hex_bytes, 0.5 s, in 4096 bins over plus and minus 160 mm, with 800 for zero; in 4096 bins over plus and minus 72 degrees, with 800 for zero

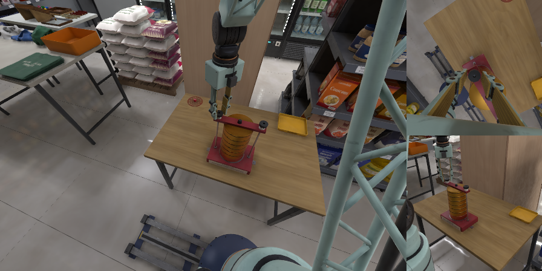R 76 498 534, 0 100 0, 84 0 55, 48. Base. Camera 854, 0 79 62, 100 0 0

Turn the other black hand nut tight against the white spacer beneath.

7148BD5DD800803581B24800800800
